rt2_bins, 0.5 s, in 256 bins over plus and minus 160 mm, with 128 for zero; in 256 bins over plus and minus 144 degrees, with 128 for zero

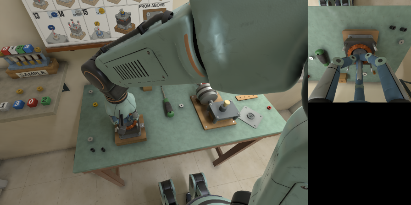R 327 243 115, 8 -3 -100, 51 86 2, 3, tips 0 -8 146, 8 3 146, -10 5 146. Base. Camera 54 195 571, 57 -12 -81, -20 -98 0

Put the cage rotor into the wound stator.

0 128 128 128 128 128 128 218 128 117 130 137 134 130 120 133 131 128 128 128
